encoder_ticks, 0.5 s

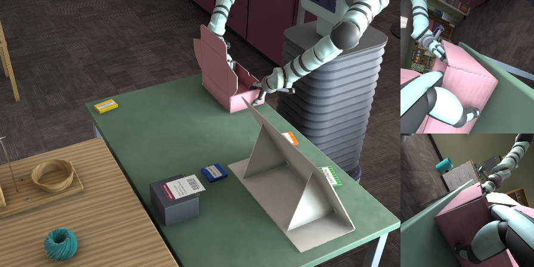R joints 43 51 -63 91 124 -35 -80, 458 -108 825, 29 30 -91, -8 95 29, 21, tips 14 26 103, 18 61 106, 3 60 105. L joints 80 52 -115 97 44 6 1, 461 113 820, 35 -12 -93, 4 99 -11, 4, tips 14 -30 104, 18 -46 105, 3 -47 105. Torso joints 290. Base. Camera 1421 1503 1901, -37 -71 -59, -88 47 0
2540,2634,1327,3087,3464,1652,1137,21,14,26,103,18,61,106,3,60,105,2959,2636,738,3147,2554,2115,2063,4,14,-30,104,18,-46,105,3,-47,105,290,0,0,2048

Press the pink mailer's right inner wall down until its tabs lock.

2643,2637,1226,3091,3404,1655,1315,24,14,25,103,19,62,106,3,62,105,2949,2634,740,3137,2547,2125,2055,0,16,-55,92,17,-32,98,4,-40,102,289,0,0,2048
